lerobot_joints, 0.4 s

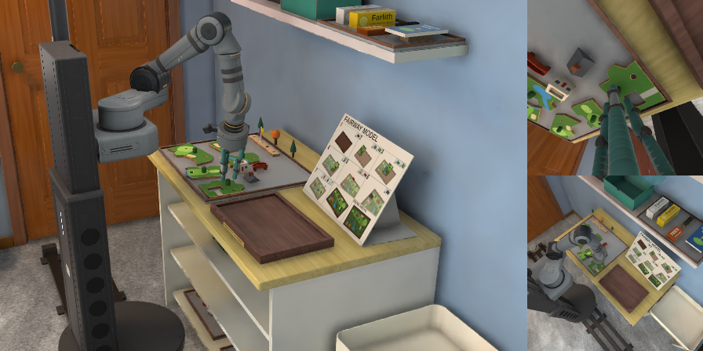R joints -34 80 45 127 27 29 -82, 403 -34 61, 2 31 -95, -7 -95 -31, 34. Torso joints 750. Base. Camera -490 -1992 975, 43 81 -39, 89 -47 0
{"j1.pos": -33.6, "j2.pos": 79.6, "j3.pos": 44.7, "j4.pos": 126.8, "j5.pos": 26.6, "j6.pos": 28.6, "j7.pos": -81.9, "grip.pos": 26, "t1.pos": 749.7, "forward.pos": 0.0, "left.pos": 0.0, "turn_left.pos": 0.0}

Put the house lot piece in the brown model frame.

{"j1.pos": -35.3, "j2.pos": 81.4, "j3.pos": 49.0, "j4.pos": 124.5, "j5.pos": 29.9, "j6.pos": 26.5, "j7.pos": -84.5, "grip.pos": 26, "t1.pos": 749.7, "forward.pos": 0.0, "left.pos": 0.0, "turn_left.pos": 0.0}
